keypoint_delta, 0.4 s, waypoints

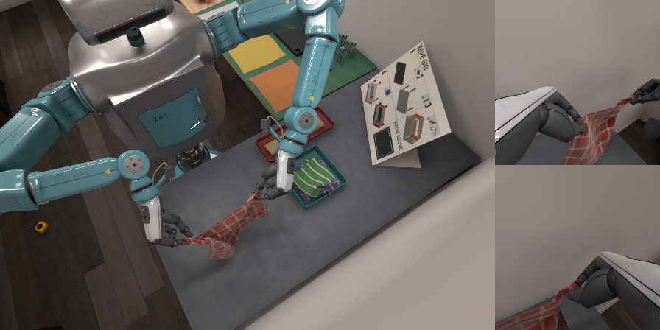R -185 679 132, 62 76 -18, -28 0 -96, 0, tips 15 40 124, 16 53 125, 6 45 63. L -5 678 246, -70 67 -25, -33 0 94, 0, tips 14 -44 123, 17 -53 125, 6 -45 63. Base. Camera 1781, -4 90 44, 100 5 0

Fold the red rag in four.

R500500500t503525489i505476488m500500500 Lt504481491i504522489m500501501 B500500500
